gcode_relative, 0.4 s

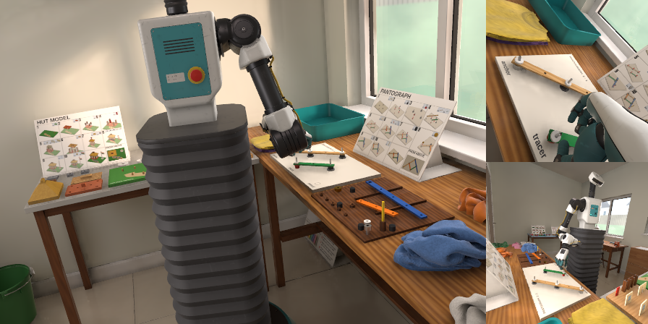R 313 -351 72, 0 8 -100, 73 -68 -5, 18, tips 17 24 107, 17 70 108, 6 43 74, -10 40 66, -21 39 59. Base. Camera -1263 -150 634, 94 1 -34, -3 -99 -12

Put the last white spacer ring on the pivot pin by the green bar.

G91 G1 X20.5 Y-27.1 Z24.0 A-3.7 B0.3 C-11.7 S17.8
